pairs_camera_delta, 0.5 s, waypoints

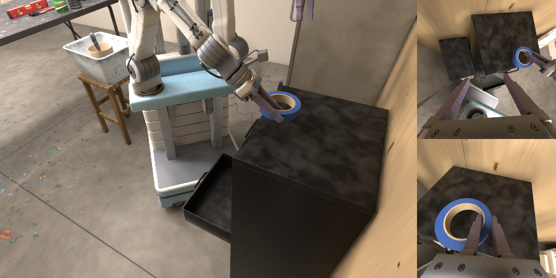R 193 -67 701, 74 62 25, -32 66 -68, 21. L 298 -379 794, 10 93 35, -62 33 -71, 80. Camera 1390, -5 -74 -68

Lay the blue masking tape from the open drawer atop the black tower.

R: position x=+60 y=+50 z=+4 rotation rx=-1.0 ry=+3.9 rz=+2.5 grip=+25 | L: position x=+1 y=+0 z=+0
